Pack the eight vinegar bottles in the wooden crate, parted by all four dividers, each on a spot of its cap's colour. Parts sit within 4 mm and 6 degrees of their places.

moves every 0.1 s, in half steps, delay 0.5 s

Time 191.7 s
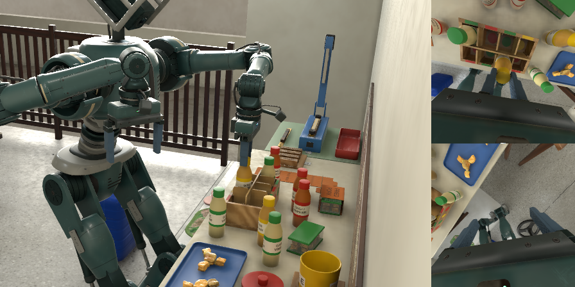C520 R461612528500600500421500439110e391580511 L528637582500600500473499404028e538578656

hold
hold
hold
hold
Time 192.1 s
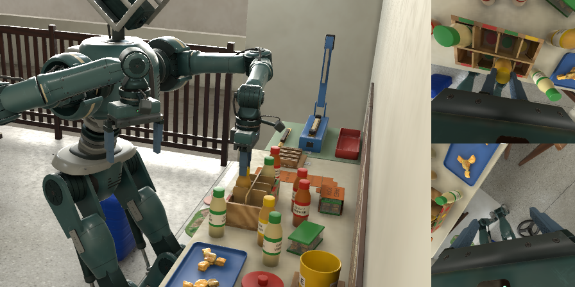C520 R461612528500600500421500439110e391580511 L528642582500600500472500404028e538580656

hold
L500476500
L500450500500500500509
L500436500
L500442500
L500464500
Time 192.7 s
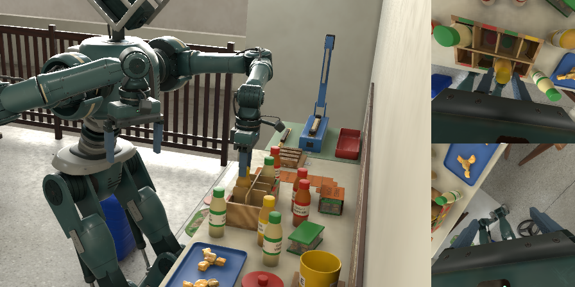C520 R461612528500600500421500439110e391580511 L528642582500600500473500404039e538580656

L500486500
hold
hold
hold
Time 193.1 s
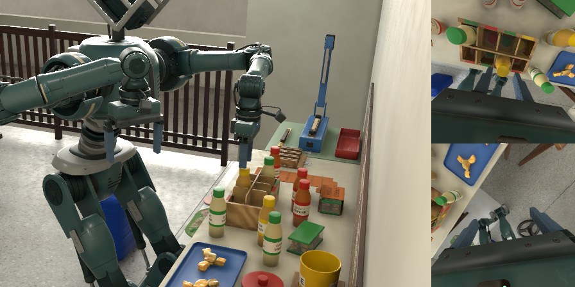C520 R461612528500600500421500439110e391580511 L528634582500600499472499404048e538577657

hold
B500499500
B503494500
B506488500
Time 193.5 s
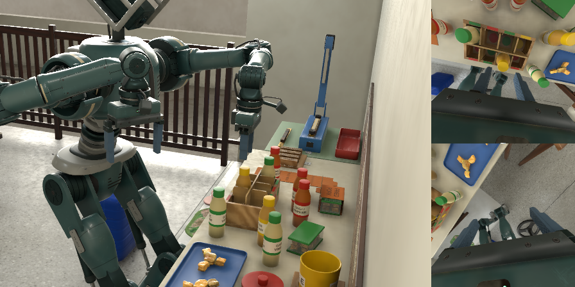C520 R461612528500600500421500439110e391580511 L528629582500600500472500404048e537574657

B510481500
B513476500
B516471500
B518468500
B519465500
B520464500
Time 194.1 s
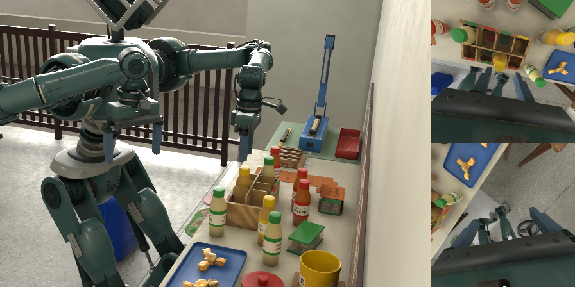C520 R460612525500600500421500439110e391580508 L528629578500600499472499404048e537574654

B520464500
B519465500
B518468500
B516471500
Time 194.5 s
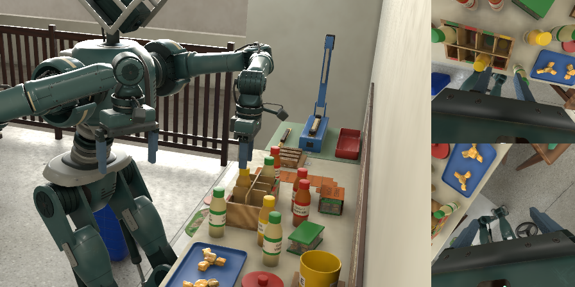C520 R459612511500600500421500439110e390580495 L527629564500600500472499404048e536574641

B513476500
B510481500
B507487500
B504493500
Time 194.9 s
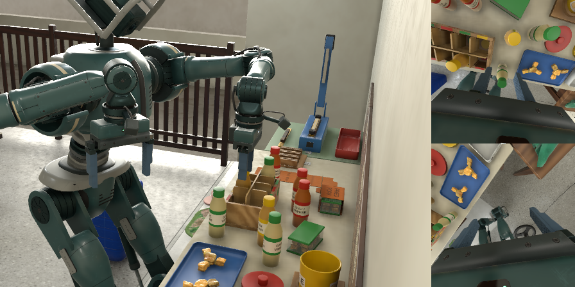C520 R459612493500600500421500439110e389580478 L526629547500600500472500404048e535574624

hold
hold
hold
hold
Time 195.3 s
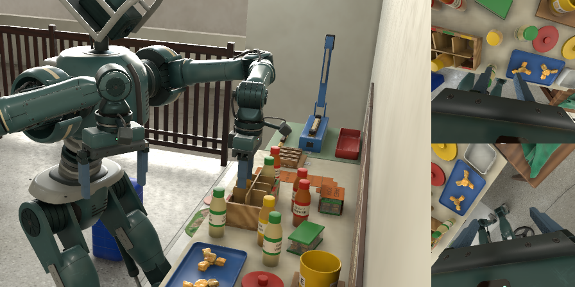C520 R458612482500600500421500439110e388580466 L526629536500600500472500404048e535574612

L504500501
L521500509
L544500517
L565504527
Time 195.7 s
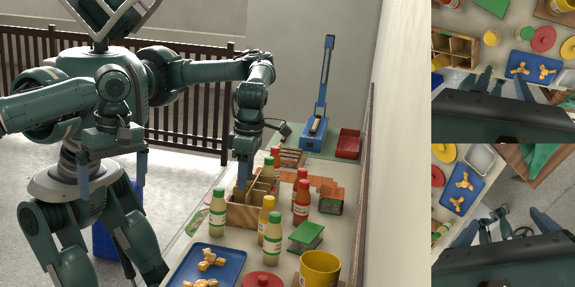C520 R458612481500600500421500439110e388580464 L526629535500600500472500404048e535574610

L574512530
L559528524
L534538514
L513528506
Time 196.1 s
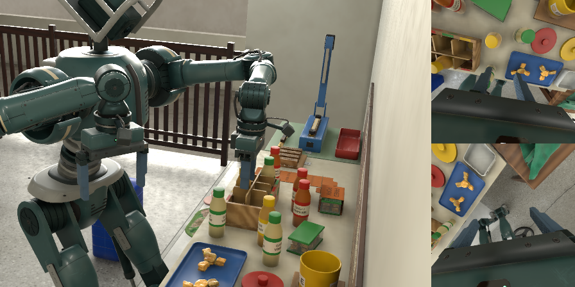C520 R458612481500600500421500439110e388580464 L528629536500600500472500404048e535575610

L504512503
hold
hold
L498518498
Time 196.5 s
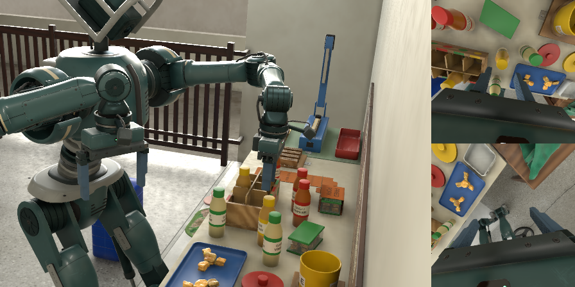C520 R458612481500600500421500439110e388580464 L542634541500600499473499404048e537578617

L498536498
L498542500500500498500
L500534500500500498475
L500520500
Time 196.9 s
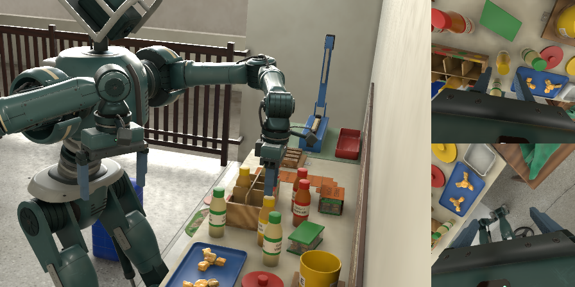C520 R458612481500600500421500439110e388580464 L542636542500600500472499404048e538579617

L500510500
hold
L500502500
hold
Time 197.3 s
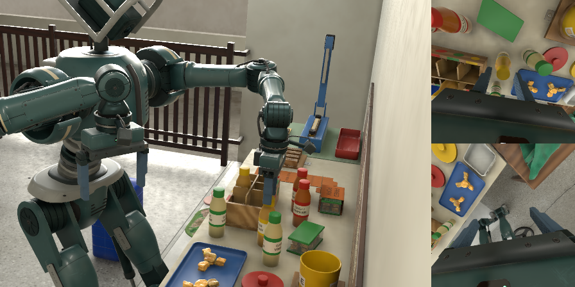C520 R458612481500600500421500439110e388580464 L542642541501600500473500404048e538582616

L500502500500500500494
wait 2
L500480500
L500456500
L500426498
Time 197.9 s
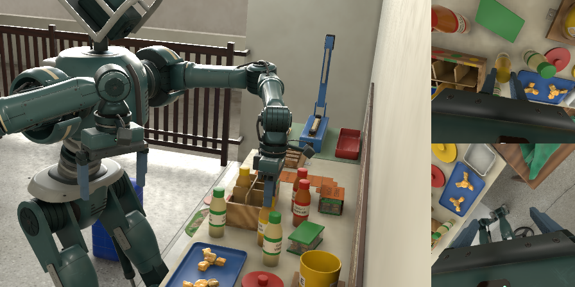C520 R458612481500600500421500439110e388580464 L542644541501600500473500404028e538583616

L500410500
L500402500
L500398500
L499396504e488450502
L498402514e487446508
L494418538e495458534
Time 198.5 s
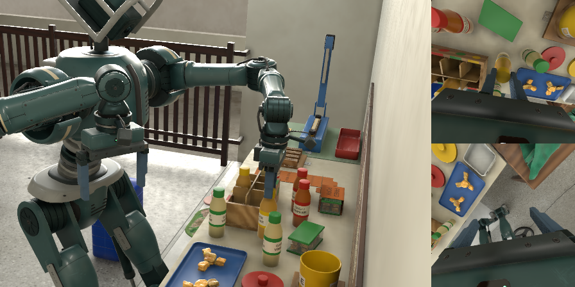C520 R458612481500600500421500439110e388580464 L542636541501600500473500404028e538579617

L488438565
L482466586
L481492592
L484518576500500502500
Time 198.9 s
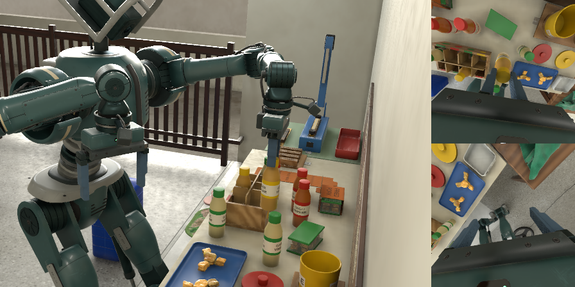C520 R458612481500600500421500439110e388580464 L542615542501600500472500404028e536570616

L487530553
L494524527
hold
hold
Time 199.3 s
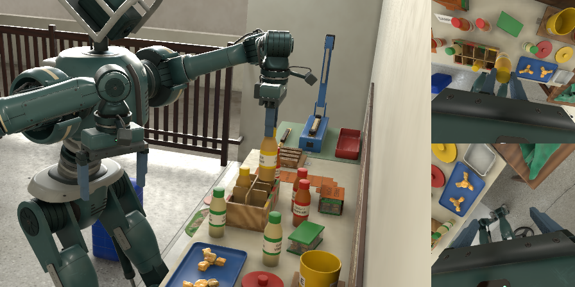C520 R458612481500600500421500439110e388580464 L540601554501600499472500404028e536563628

L500500500
L500504500
L500528500
L500552498
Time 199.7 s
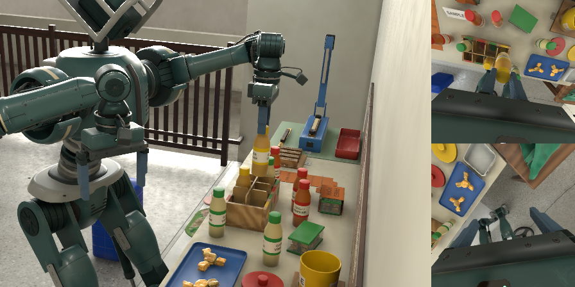C520 R458612481500600500421500439110e388580464 L537606566500600499472499404028e537566640

L502562500
L502556500
L500546500e504514503
L498542500
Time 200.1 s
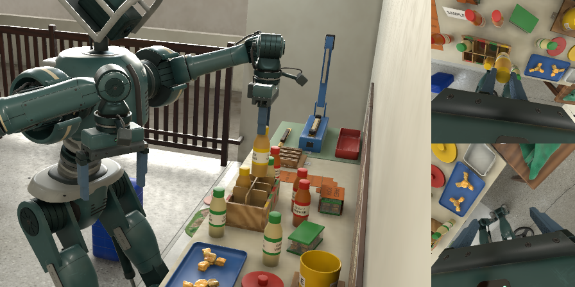C520 R458612481500600500421500439110e388580464 L537606566500600499472499404028e537566640

L498548500
L500560502
L500572502
L500574500
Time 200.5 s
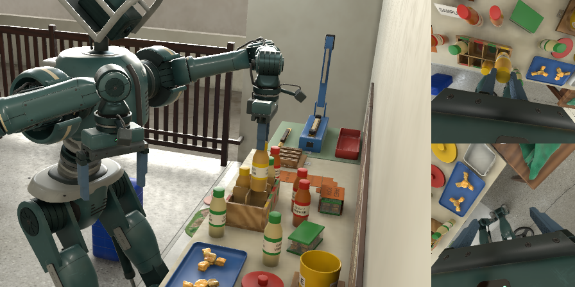C520 R458612481500600500421500439110e388580464 L537618566500600499472499404028e539572641

L498560500
L500538500
L500518500
hold
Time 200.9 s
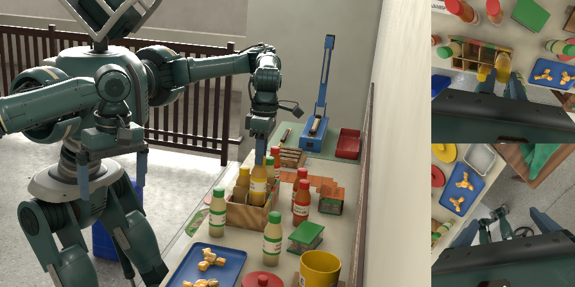C520 R458612481500600500421500439110e388580464 L537628566500600499472499404028e540576641

L500500500
hold
L500502500500500500510
hold
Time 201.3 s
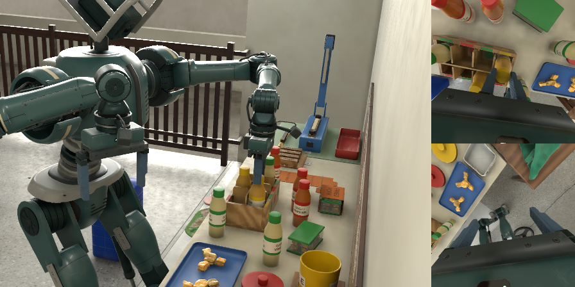C520 R458612481500600500421500439110e388580464 L537641566500600499472499404028e540582641

hold
hold
hold
hold
L500474500
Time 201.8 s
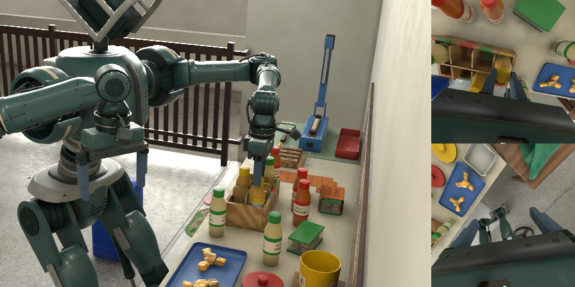C520 R458612481500600500421500439110e388580464 L537642566501600499472499404029e540582641

L504448503500500500510
L520432513e494464513
L538436526
L560458542
L574486554
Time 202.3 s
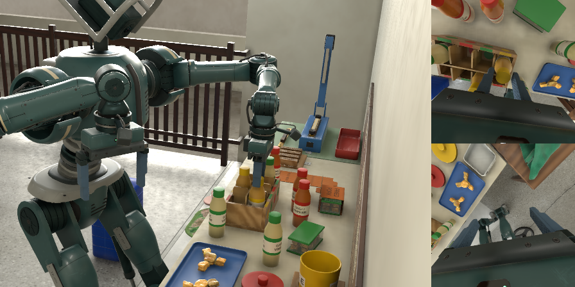C520 R458612481500600500421500439110e388580464 L537642566500600499472500404038e540582641

L582500560
L582504560
L580508557
L576516555
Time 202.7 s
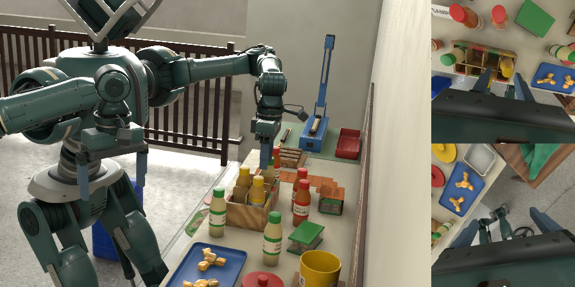C520 R458612481500600500421500439110e388580464 L543628569501600499472499404048e539576644

L556530539
L533542523
L515530510
hold
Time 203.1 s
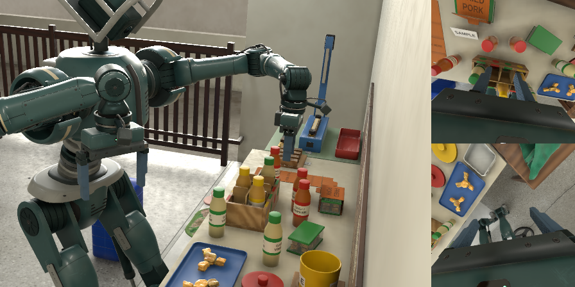C520 R458612481500600500421500439110e388580464 L560628582500600499472499404048e538578654

L500500500
hold
L500504498
L498520498
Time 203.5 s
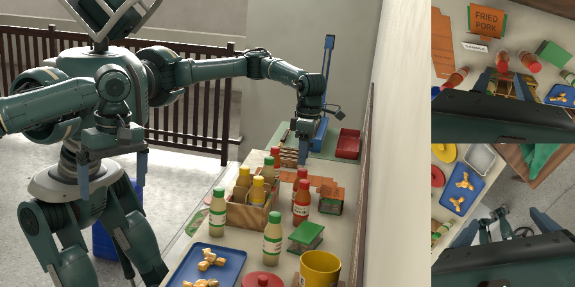C520 R458612481500600500421500439110e388580464 L570635590500600499472499404048e538582658

L498538498e503508494
L500544500e503510496
L500536500500502500475e500506500
L500524500e500504500
L500510500e500502500
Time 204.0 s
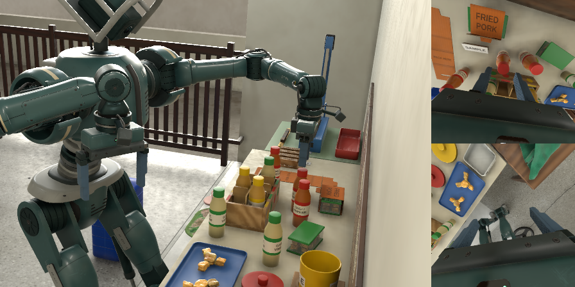C520 R458612481500600500421500439110e388580464 L570635590501600499472499404048e538582658

Le500502500
hold
hold
L500502500502498500495
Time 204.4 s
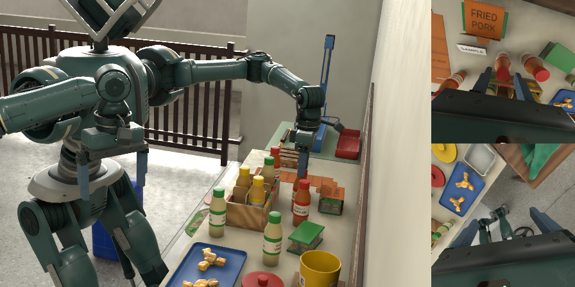C520 R458612481500600500421500439110e388580464 L570643589500600499472500404047e538584658

hold
hold
hold
L500480500
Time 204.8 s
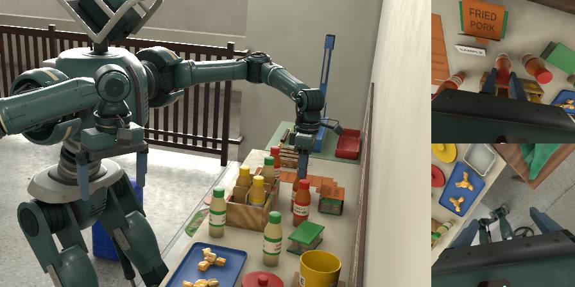C520 R458612481500600500421500439110e388581464 L570645589501600499472499404028e538584658

L500456500
L500424498
L500408498
L500398498
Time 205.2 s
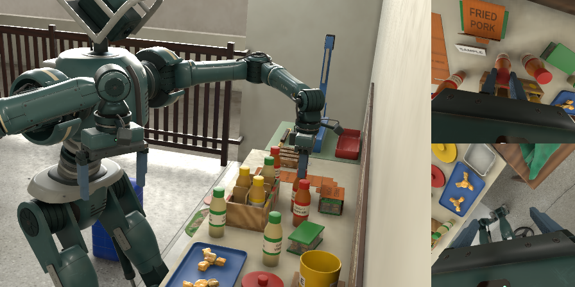C520 R458612481500600500421500439110e388581464 L570644589500600500473500404028e538584657

L500396500
L496396501
L484400499
L457418501
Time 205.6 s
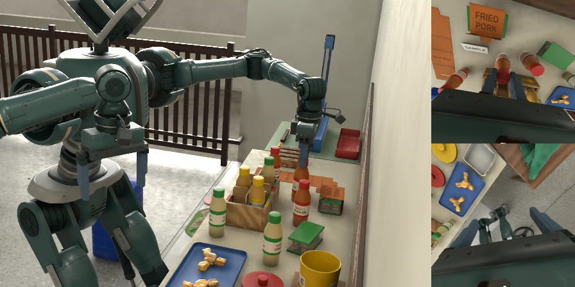C520 R458612481500600500421500439110e388581464 L570634589500600500472500404028e538582657

L431440503e489472520
L412470506e487480530
L404494505
L420518503
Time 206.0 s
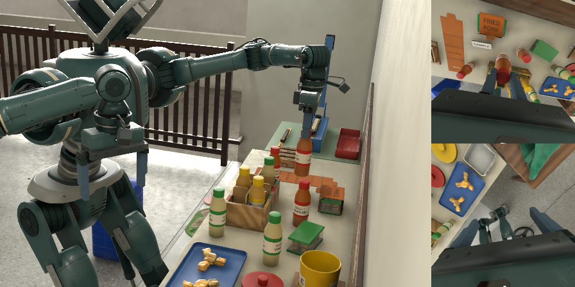C520 R458612481500600500421500439110e388581464 L569612590500600500472500404027e537574656

L445528503
L469522501
hold
hold
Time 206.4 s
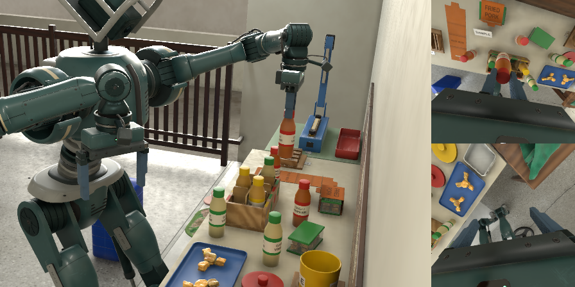C520 R458612481500600500421500439110e388580463 L554602590501600500472500404027e535568659

hold
L502530498498502500500
L504556499
L504564501498500500500
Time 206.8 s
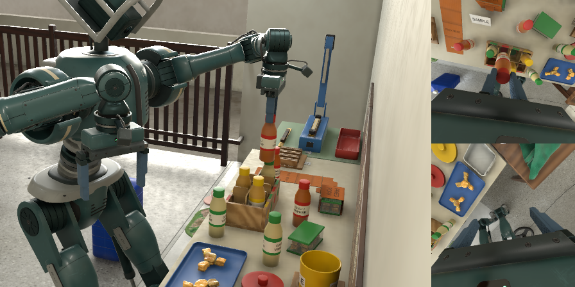C520 R458612481500600500421500439110e388580464 L544606591500600500472500404027e534570663

L502556500
L500548500
L500542500
L498548500
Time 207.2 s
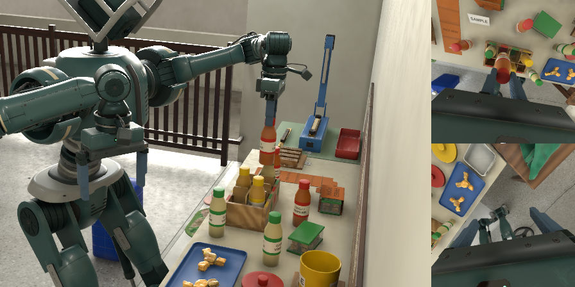C520 R458612481500600500421500439110e388580464 L544610590500600499472500404027e534571663

L498560500e501516504
L500570500e501518504
L500574500e502520502
L498560502e502520502
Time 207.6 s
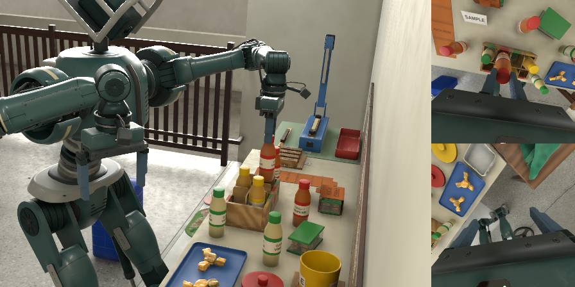C520 R458612481500600500421500439110e388580464 L545621590501600499472499404027e534576665

L500540502
L500518500
hold
hold
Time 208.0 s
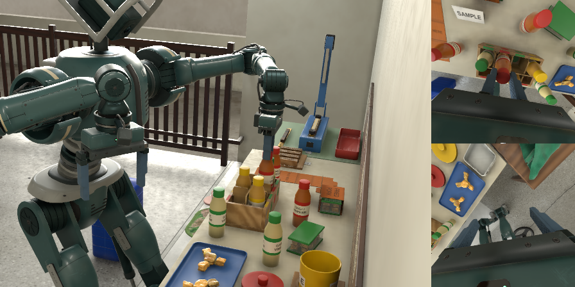C520 R458612481500600500421500439110e388580464 L545635590501600499472499404027e535580665

L500500500498500502511
hold
hold
L500500500500500500500
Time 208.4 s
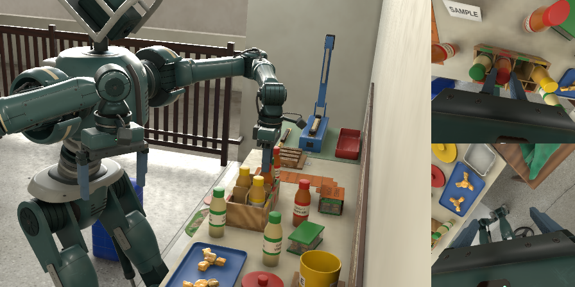C520 R458612481500600500421500439110e388580464 L545642590501600499472499404028e535583665

hold
hold
L500472500500500500510
L499442494
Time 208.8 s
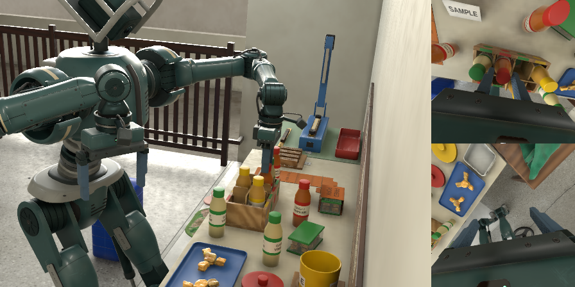C520 R458612481500600500421500439110e388580464 L545642590500600498472498404039e535583666

L501430470
L500440439502500500500
L500462411
L499486394
L497500390e513486391
L498504388
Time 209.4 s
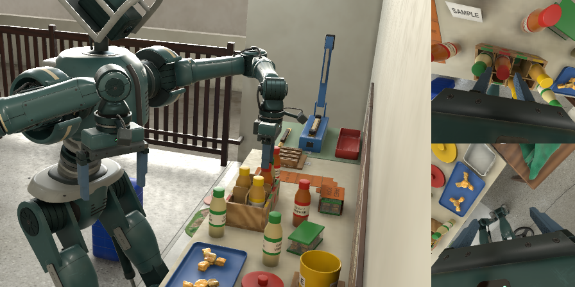C520 R458612481500600500421500439110e388580464 L545636590500600498472498404049e535581666

L500502389
L500502389
L500500389500500498500
L498502388
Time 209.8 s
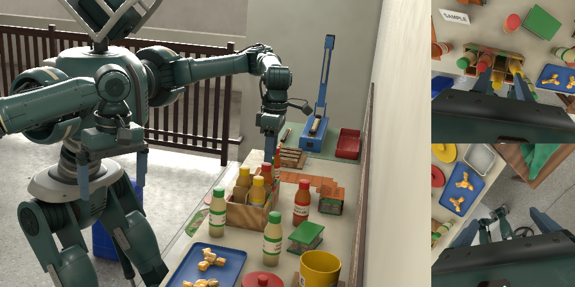C520 R458612481500600500421500439110e388580464 L545628573500600499472499404049e539577649

L498506388
L501514395
L501530421
L502544452
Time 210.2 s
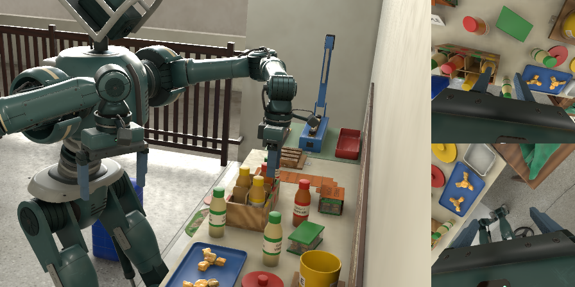C520 R458612481500600500421500439110e388580464 L544628550500600499472499404049e539576625

L503534478
hold
hold
hold
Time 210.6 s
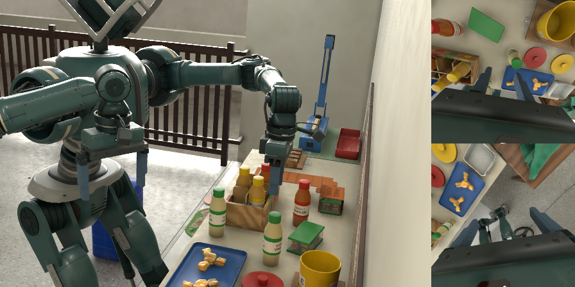C520 R458612481500600500421500439110e388580464 L544629527500600500472500404049e531577601

hold
L502520500
L500538500
L500544500
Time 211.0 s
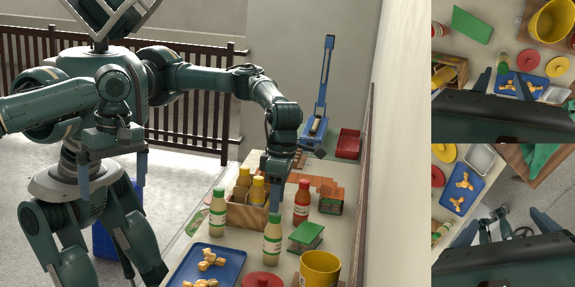C520 R458612481500600500421500439110e388580464 L544635520500600500472500404049e527581594

L500534500500500500475
L500522500
L500512500
hold
